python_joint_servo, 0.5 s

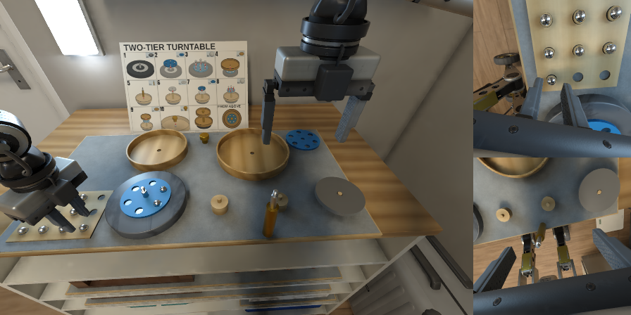R joints 111 37 -86 107 -69 101 -107, 384 -124 238, 0 0 -100, 0 -100 0, 110. L joints 113 71 -124 118 -89 76 -63, 370 316 51, 0 0 -100, 95 -30 0, 27. Torso joints 391. Base. Camera 124 -4 422, 75 -4 -66, -5 -100 0
right.servo_j([1.933, 0.652, -1.494, 1.871, -1.203, 1.760, -1.873])
right.gripper.move(0.110)
left.servo_j([1.976, 1.241, -2.165, 2.059, -1.551, 1.327, -1.100])
left.gripper.move(0.027)
torso.move(0.391)
base.move(0.000, 0.000, 0.000)

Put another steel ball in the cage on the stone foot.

left.servo_j([1.934, 1.238, -2.178, 2.061, -1.595, 1.279, -1.076])
